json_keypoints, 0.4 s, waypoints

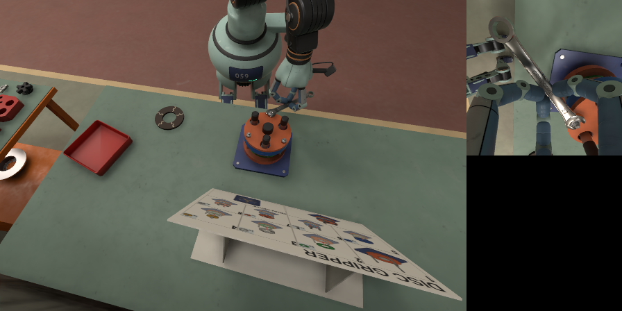R 354 108 107, 7 1 -100, 83 -56 5, 8, tips 0 -9 133, 18 9 133, -7 2 132. Base. Camera 806 -47 614, -48 -2 -88, 1 100 -2
{"arm": {"points": [346.1, 106.9, 226.9, 342.9, 116.1, 106.5, 365.7, 100.8, 107.9], "thumb": [0.0, -8.6, 132.6], "index": [17.5, 9.1, 132.9], "middle": [-6.6, 2.4, 132.4]}, "base": [0.0, 0.0, 0.000]}

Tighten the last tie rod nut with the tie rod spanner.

{"arm": {"points": [356.0, 114.6, 226.7, 358.0, 122.1, 106.6, 373.3, 109.2, 107.7], "thumb": [0.0, -4.9, 130.5], "index": [12.0, 6.7, 129.7], "middle": [-2.1, 1.4, 129.4]}, "base": [-0.1, 0.0, 0.000]}
